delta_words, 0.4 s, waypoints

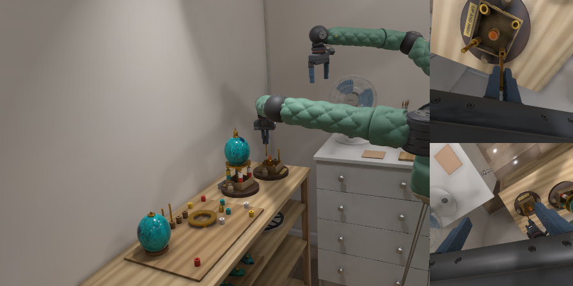R 486 316 1916, 0 100 0, -74 0 -67, 110. L 218 654 2031, 0 100 0, -95 1 32, 7. Base. Camera 1644, -3 30 95, 100 9 0

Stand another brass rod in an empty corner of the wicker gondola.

R up 1 near 2 tipaway 0 L left 1 down 10 tipaway 0 close 7
